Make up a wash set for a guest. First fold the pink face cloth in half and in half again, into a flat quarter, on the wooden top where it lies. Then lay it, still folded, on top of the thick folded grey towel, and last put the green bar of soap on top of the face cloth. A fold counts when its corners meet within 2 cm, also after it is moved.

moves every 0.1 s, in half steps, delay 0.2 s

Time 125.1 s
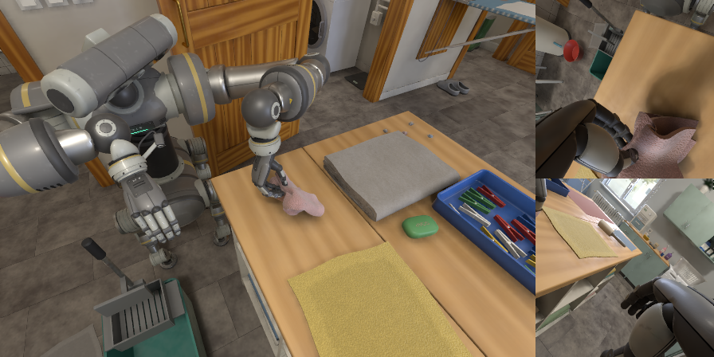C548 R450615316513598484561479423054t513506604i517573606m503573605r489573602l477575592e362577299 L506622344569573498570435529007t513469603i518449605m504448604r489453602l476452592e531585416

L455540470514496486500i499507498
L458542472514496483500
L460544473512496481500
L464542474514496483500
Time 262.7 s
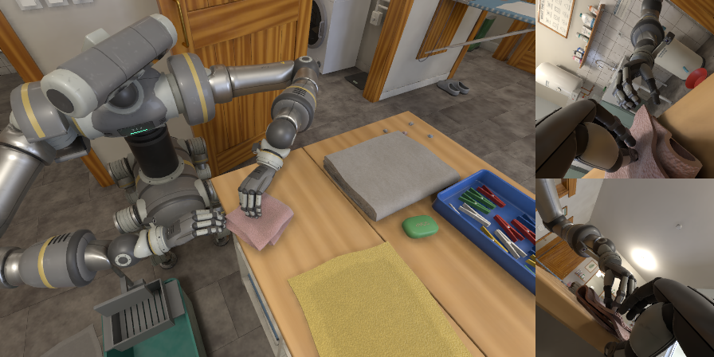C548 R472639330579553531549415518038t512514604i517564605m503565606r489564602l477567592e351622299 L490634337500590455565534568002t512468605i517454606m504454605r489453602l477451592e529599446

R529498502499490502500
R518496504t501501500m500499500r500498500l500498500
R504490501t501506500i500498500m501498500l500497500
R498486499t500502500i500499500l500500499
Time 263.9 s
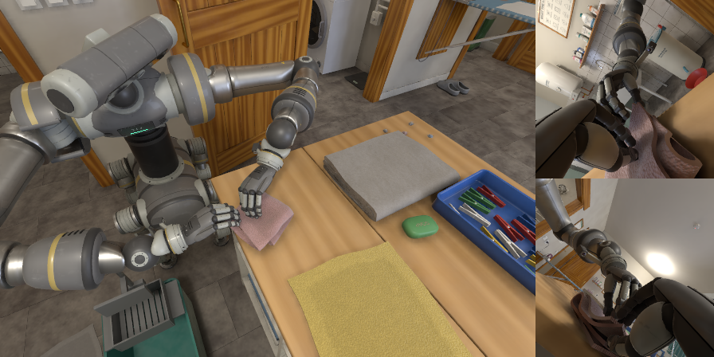C548 R478634332572558536552419526018t513523605i517554605m504554606r489554602l477557592e361608296 L490634337500590455565534568002t513468605i517454606m504454605r489453602l477451592e529599446

R498504499t500505500i500495500m500494500r500495500l500494500
R498504499t500505500i500495500m500494500r500495500l500494500
Rt500505500i500495500m500494500r500494500l501494500
Rt500506500i500494500m500494500r500494500l501494500
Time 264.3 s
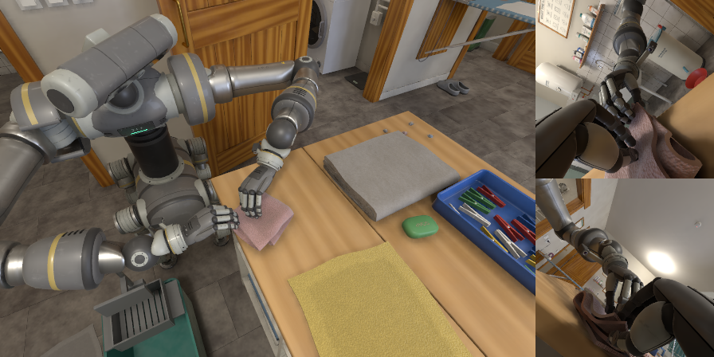C548 R478635332572558537552419526007t513528605i517549606m504547606r489548602l476550592e361609296 L490634337500590455565534568002t513468604i517454606m504454605r489453602l477451592e529599446

Rt500507499i500494499m500493499r500494500l500494500
Rt500509499i500492498m500492498r500494500l500494500
Rt500506499i500495499m500496498
Rt501512496i500494498m501495497
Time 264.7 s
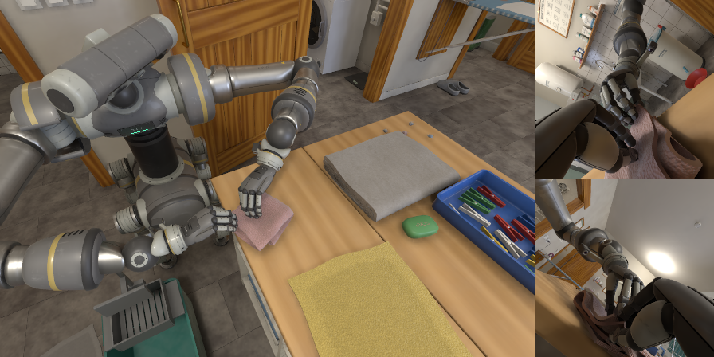C548 R478635332572558536552419526004t512528606i518545606m503544607r489541603l476542592e361609296 L490634337500590455565534568002t513468604i517454606m504454605r489453602l477451592e529599446

Rt501519494i499490497m501492496
Rt502522493i499489496m501491496
Lt499501500m500499500
R497498500 L500494500t499502500i500499500r500499500l500499500
R494496501500500497500i498489496 L501486498
R496494499 L509476492504504501500t500503500i500497500m500497500r500497500l500497500
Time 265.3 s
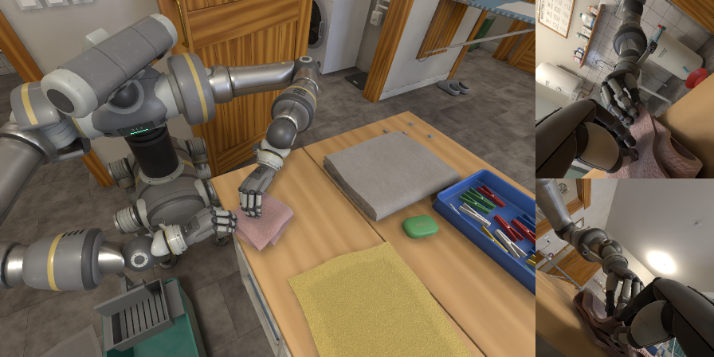C548 R478635332572558537552419526002t513530606i519544606m504544608r489539603l477540592e360609296 L490634337500590455565534568002t512468604i517454606m504453605r489453602l477451592e529599446

R496490499501500496500m500491496e496496499 L519470479512508504500t501500500i500499500m500499500r500499500l500499500
L526472464521512506500t500503500i500496500m500496500r500497500l500497500
L528480451526514503500t501500500i500499500m500499500r500499500l501500500
R500498500m501491496 L528488445529514502500t500503500i500496500m500497500r500496500l500496500e510486406
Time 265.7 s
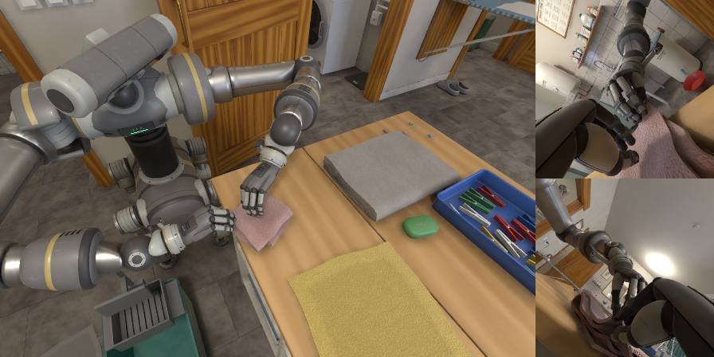C548 R477633332574556537550417526001t513530606i519544606m503543608r489539603l477540592e359609296 L493629334497592461567531568006t513470604i517452606m504451605r489451602l477449592e531597439

L524496443529514502500t500501500i500499500m500499500r500499500l500499500
Rt502522493 L519502446528514499500t500504500i500497500m500497500r500497500l500496500
L511506453528514499500t500501500i500499500m500499500r500499500l500499500
Rt502522492i498489495 L504508462527510501500t500503500i500497500m500497500r500497500l500497500
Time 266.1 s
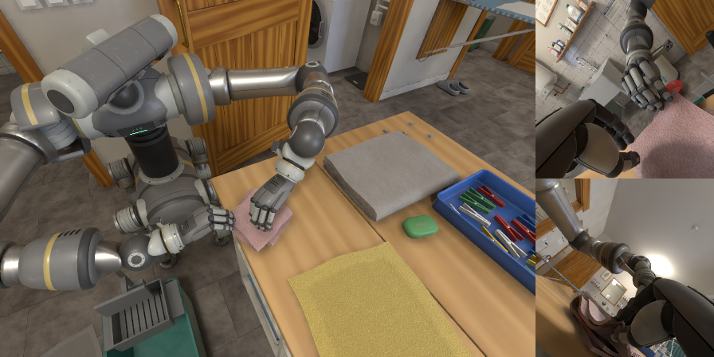C548 R477633332574556537550417526001t512529606i519544606m502542608r489539603l477540592e359609296 L499627323491598482574518565012t513472604i517449606m504449605r489448602l477446592e532594418

L501510470524506499500t500501500i500499500m500499500r500499500l500501500
Ri498488495 L497510478520504500500t500504500i500497500m500497500r500497500l500497500
L496508486516502502500t500501500i500499500m500499500r501500500l500499500
L495508493510500503500t500503500i500497500m500497500r500497500l500496500
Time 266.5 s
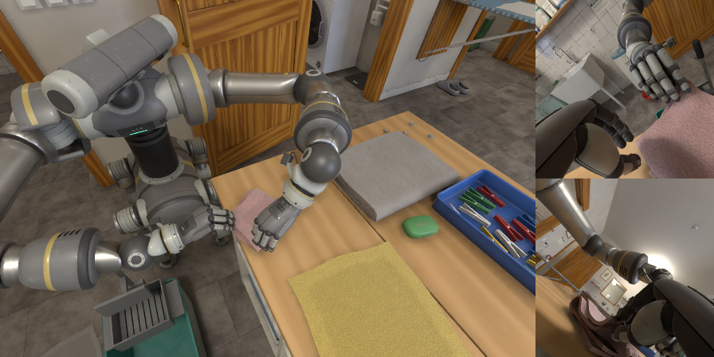C548 R477633332574556537550417526001t512530606i519544606m502543608r489539603l477540592e359609296 L500629317491600501578507562016t512475604i517446606m504446605r489446602l477444592e530592406

L495508496t501500500i500499500m500499500r500499500l500499500
R500500500 L494508495t500503500i500497500m500497500r500496500l500496500
L494508495t500501500i500499500m500499500r500500499l501500500
L495510496t500504500i500497500m500497500r500497500l500497500
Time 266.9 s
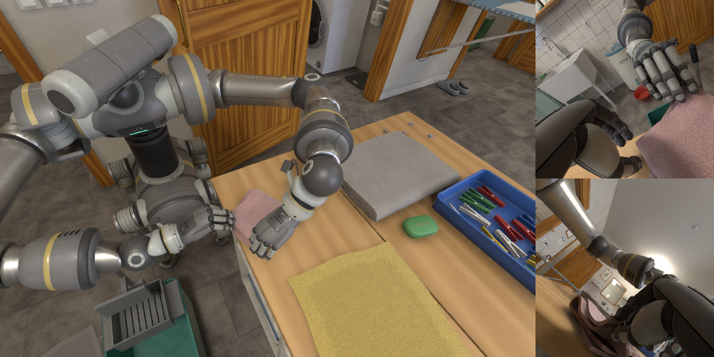C548 R477633332574556537550417526000t513530606i520544606m502543608r489539603l477540592e359609296 L498631315489599509578503562021t513477604i517444606m504444605r489443603l477442592e529591400

L497510498t500506500i500494500m500494500r500494500l500494500
L497508498t500509500i500491500m500491500r500490500l500492500
Lt500511500i500490500m500490500r500489500l501492500
Lt500510500i500490500m500490500r500490500l500491500
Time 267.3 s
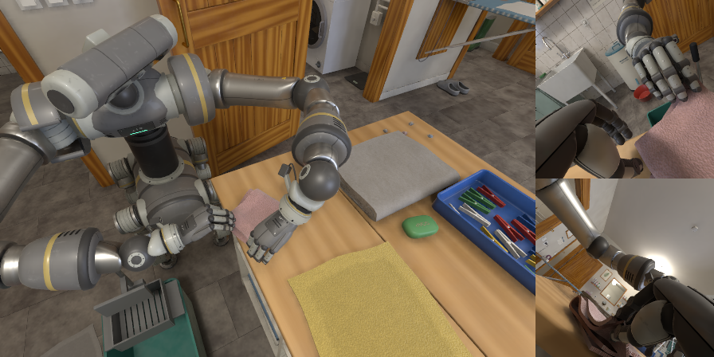C548 R477633332574556537550417526000t513530606i520544606m502543608r489539603l477540592e359609296 L497633314489599509578503562031t513482604i518439606m504439605r489438602l477436592e529592400

Lt500507500r500494500
Lm500497500
Lt500501500i500501500m500501500r500501500
R500500500503500500500 L500506500i500501500m500501500r500501500
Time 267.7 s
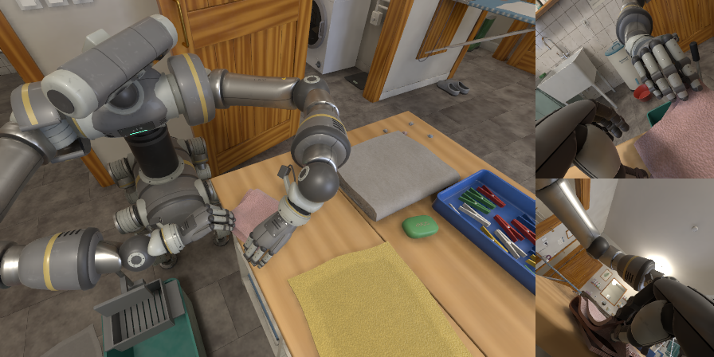C548 R477633332574556537550417526000t513530606i520544606m502543608r489539603l477540592e359608296 L497633314489599509578503562054t512493605i518427606m503428605r489427602l477426592e529592400

R498502499 L498516499t500498500i500499500
L500518500t500499500i500499500r500501500l500501500
L500516503t500494500i500502500m500502500r500502500l500502500
L500512503t500498500i500501500
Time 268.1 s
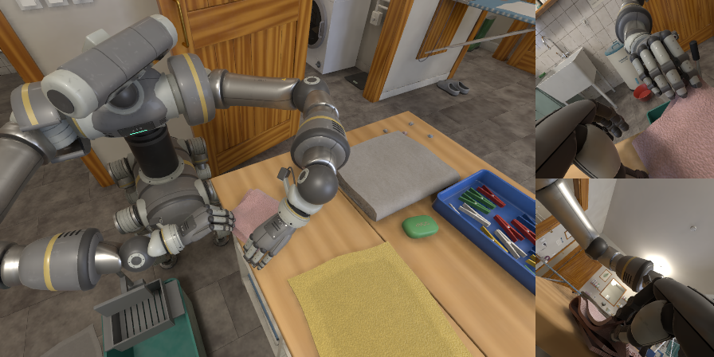C548 R476633332574556537550417525000t513530606i520544606m502543608r489539603l477540592e359609296 L497635314489599509578503562052t512493605i518427606m503428605r489428602l477426592e529593399

L500510503i500499500m500501500r500502500l500502500
L502506504t500495500i500502500m500502500r500505500l500505500
L505502504t500498500i500502500m500503500r500502500l500501500
R503498500 L505500504t500497500i500503500m500505500r500504500l500503500
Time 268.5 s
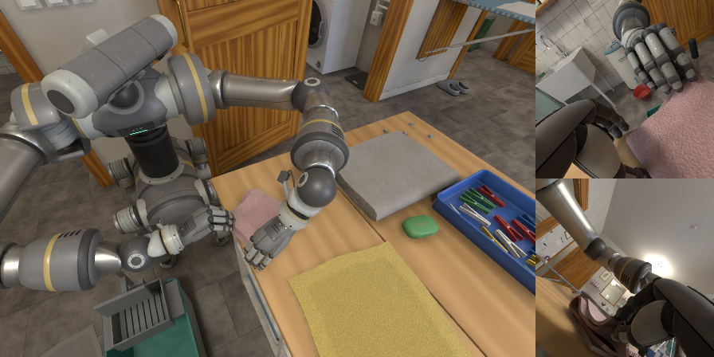C548 R476633332574556537550417525000t513530606i520544606m502543608r489539603l477540592e359609296 L497638315489599509578503562048t512489605i518428606m504430605r489431602l477430592e529594400

R507500501 L503500502t500497500i500504500m500505500r500503500l500503500
R509500502 L505500504t500496500i500504500m500505500r500504500
R509500502 L505500504t500496500i500505500m500504500r500504500l500504500
R507500501 L505500504t500496500i500505500m500504500r500504500l500504500
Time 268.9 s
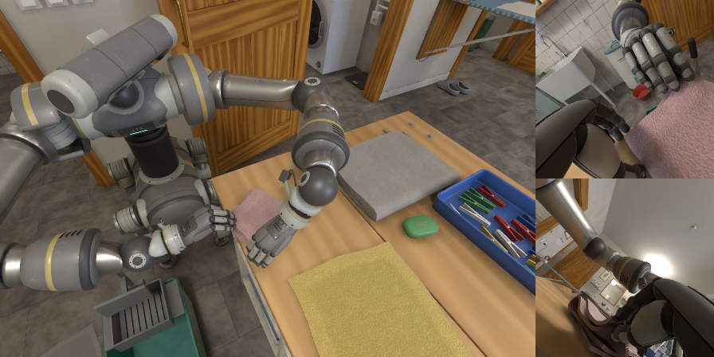C548 R478633332574556537550417525000t513530606i520544606m502543608r489539603l477540592e360609296 L498638315489599509578503562038t513485605i517433606m504436605r489436602l477434592e529594401

R507500501 L505500504t500496500i500506500m500504500r500504500
R507500501 L505500504t500496500i500507500m500504500r500504500l500504500
R509500502 L505500504i500503499m500501499r500505500l500505500
R509500502 L505500504t500493498i500504499m500503499r500506500l500507500
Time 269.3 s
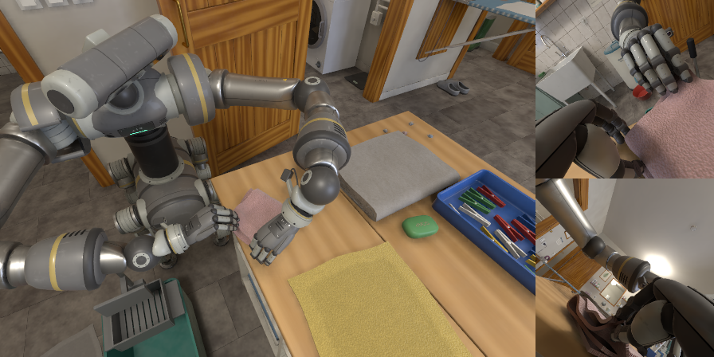C548 R479633332574556537550417525000t513530606i520544606m502543608r489539603l477540592e362609296 L499638316489599509578503562028t513481605i517440606m504441605r489441602l477438592e530594402

R509500502 L505500504t501488497i500506498m500504499r500505500l500506500
Lt501489497i500506499
Lr500502500
Lt500496499i500503500m500502500r500502500l500502500
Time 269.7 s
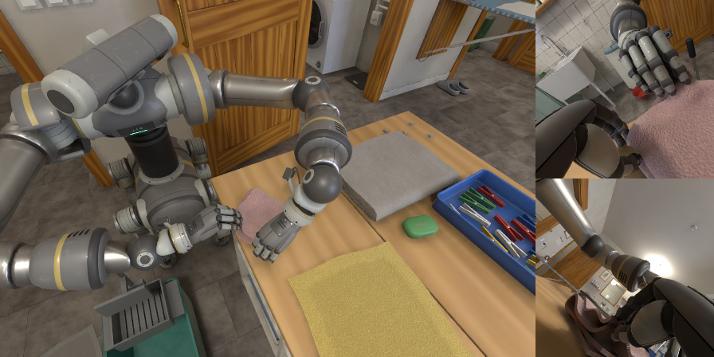C548 R481633332574556537550417525000t513530606i520544606m502543608r489539603l477540592e364610296 L500638317489599509578503562012t513470602i517446604m504445604r489447602l477445592e530594403

Lm500502500r500502500
Lt500498500i500502500m500503500r500502500l500502500
Lr500502500l500502500
hold
L498500499t500503501i500499500m500499500r500499500l500499500
L497500495t499508503i500497501m500497501r500496500l500495500
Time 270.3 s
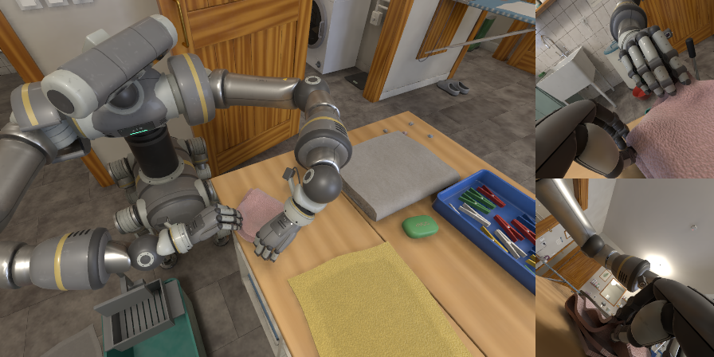C548 R481633332574556537550417525000t513530606i520544606m502543608r489539603l477540592e363610296 L500638317489599509578503562005t513466602i517449604m504449604r490450602l477449592e530594403

L495500493t499514503i500492501m500492501r500492500l500493500
L495500496t499508502i500496501m500496501r500495500
L495500496t500507500i500495500m500495500r500494500l500494500
L495500496t500502500i501500500m500499500r500498500l500498500
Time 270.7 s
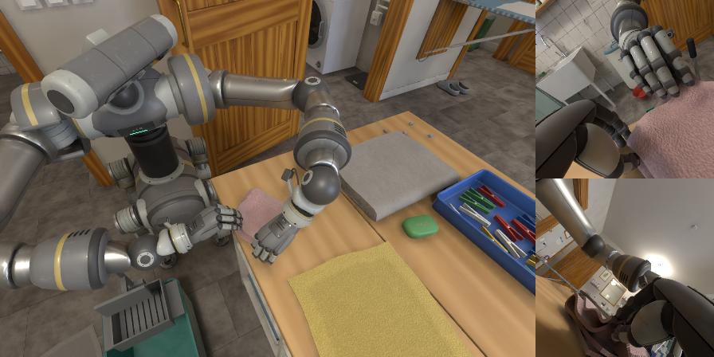C548 R481633332574556537550417525000t513530606i520544606m502543608r489539603l477540592e363610296 L499638316489599509578503562022t512477605i518443605m504443605r489444602l476442592e529594402

L495500496t500504500i500497500m500497500r500496500l500496500
L495498496t500502500i500499500m500499500r500499500l500499500
L494492495t500504500i500496500m500496500r500496500l500496500
L497486495497500500500t500507500i500493500m500493500r500493500l500493500
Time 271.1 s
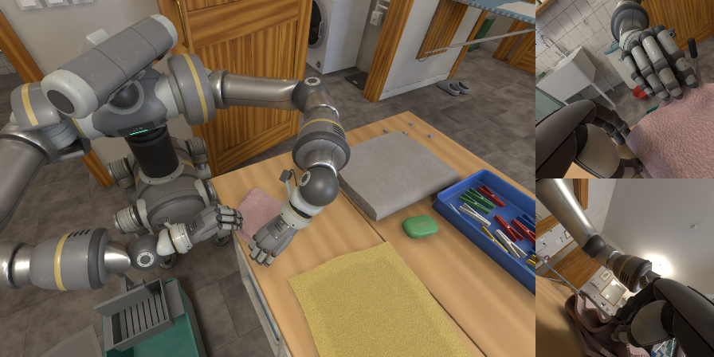C548 R481633332574556537550417525000t513530606i520544606m502543608r489539603l477540592e363610296 L498637315489599509578503562028t512481604i518441605m504440605r489440602l476438592e529594401

L499474494494500501500t500508500i500492500m500492500r500492500l501492500
L502464497490498500500t500501500i499500500m499500500r500500499l501500499
L505458507483496499500t501501500i499500500m499500500r500500499l500500499
L509456517477494500500t501497500i500502500m500502500r500502500l500499500
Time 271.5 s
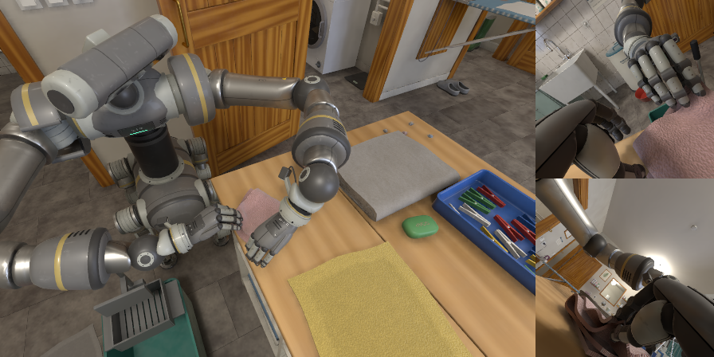C548 R481633332574556537550417525000t513530606i520544606m502543608r489539603l477540592e363610296 L498632314489599504578506562041t512487604i518434605m503434605r489434602l477432592e529592401

L508464532473490502500t500497500r500503500l500501500
L505476539473488502500t500492499i500504499m501502499r500505500l500506500
L503490545474488500500t500499500i500502500m500502500r500501500l500501500
L500498546476488499500t500498500i500504500m500505500r500503500l500501500
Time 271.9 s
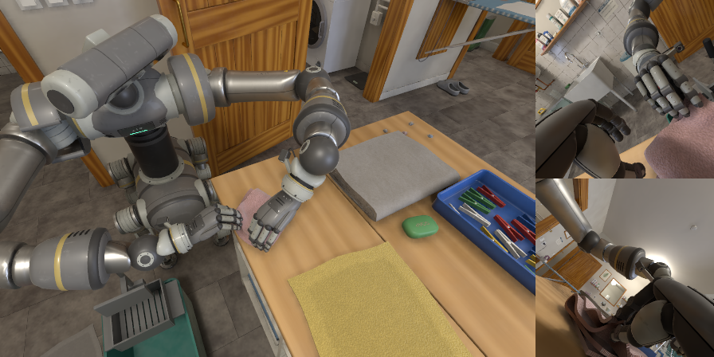C548 R481633332574556537550417525000t513530606i520544606m502543608r489539603l477540592e363610296 L499624319489598485574518565034t513483604i517437605m503436605r489438602l477435592e532592416

L495504545480488500500t500497500i500504500r500505500l500504500
L491504541482488501500i500505500m500505500l500506500
L490506535484490500500t500497500i500504500m500505500r500505500
L491506531489492501500t500497500i500504500m500505500r500504500l500505500
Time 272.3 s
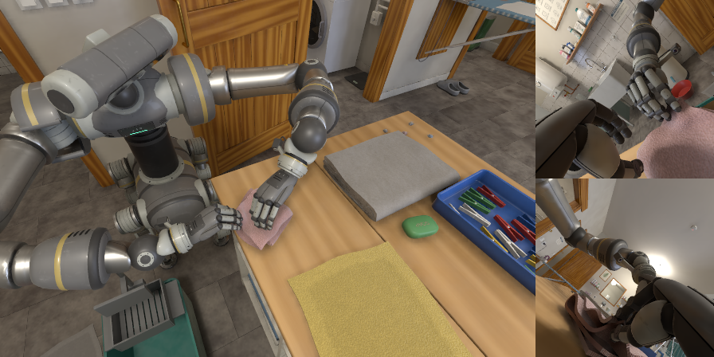C548 R481633332574556537550417525000t513530606i520544606m502543608r489539603l477540592e363610296 L498624328492594468568529568026t513480604i517442605m503441605r489442602l477439592e532595433

L491510524493496502500t500497500i500505500m500505500r500504500l500505500
L491512518496498502500t500497500m500505500r500504500l500505500
L492512517499500502500t500497500i500505500m500505500r500504500l500505500
L493510515t500497500i500505500m500505500r500504500l500505500
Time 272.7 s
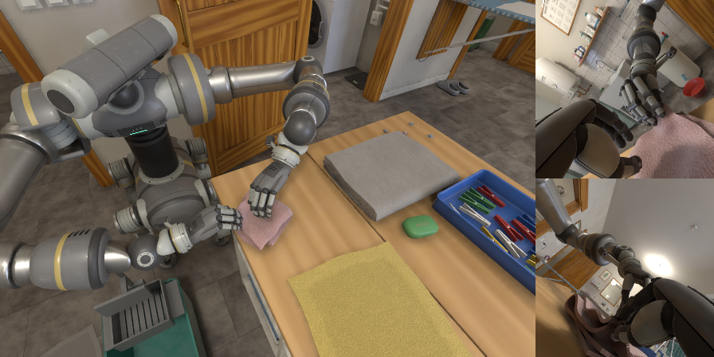C548 R481633332574556537550417525000t513530606i520544606m502543608r489539603l477540592e363610296 L496626334493592461565534568017t513476604i517447605m503447605r489447602l477445592e530597441

Lt500496500r500503500
Lt500496500
Lt500496500
Lt500499500i500501500m500501500
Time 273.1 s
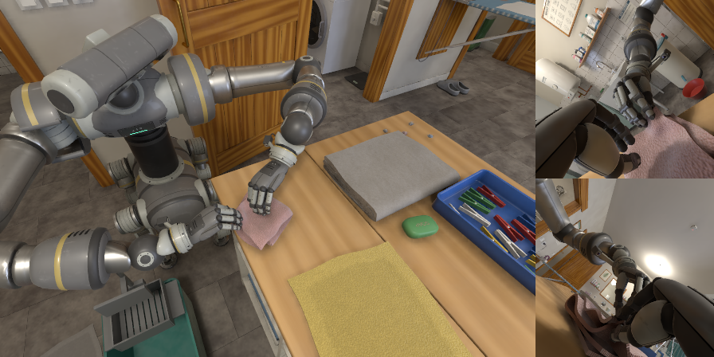C548 R481633332574556537550417525000t513530606i520544606m502543608r489539603l477540592e363610296 L495628335492592461565534568008t513472604i517452605m503452605r489451602l477450592e530598443

L504500501t500498499i500502499
L518496506502500507500t500500499i500501500m500499500r500499500l500499500
L532494515504502511500t500501500i500498500m500497500r500498500l500498500
L542494518506502512500t499506501i500492501m500493500r500494500l500494500
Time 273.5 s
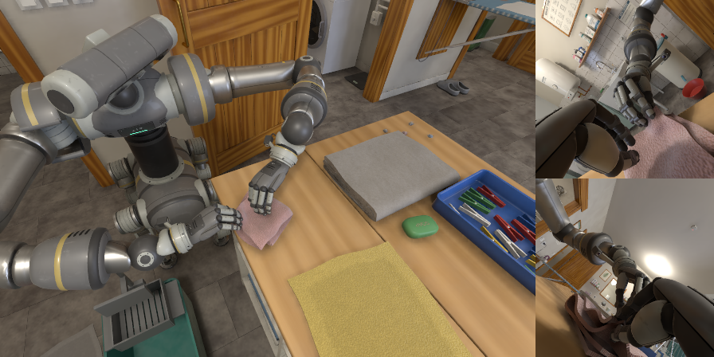C548 R481633332574556537550417525000t513530606i520544606m502543608r489539603l477540592e363610296 L497627336490592462564535569004t513470604i517453605m503453605r489451602l477450592e530598444

L544496519506500512500t499503501i500495500m500496500r500497500l500497500
L542502518504500514500t500505500i500494500m500495500r500495500l500495500
L538506517506500512500t500502500i500499500m500499500r500499500l500499500
L530512511507500511500t500504500i500496500m500496500r500496500l500496500
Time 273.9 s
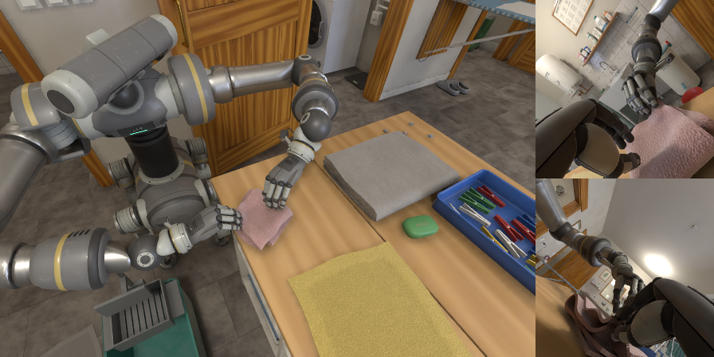C548 R481633332574556537550417525000t513530606i520544606m502543608r489539603l477540592e363610296 L506627340481592466561539569015t512474604i517447605m503447605r489447602l477445592e529599447

L519514505505502509500t500502500i500498500m500498500r500498500l500498500
L507518501503502505500t500505500i500495500m500495500r500495500l500495500
L498520499t500502500i500498500m500498500r500498500l500498500
L497520498t500504500i500496500m500496500r500496500l500496500
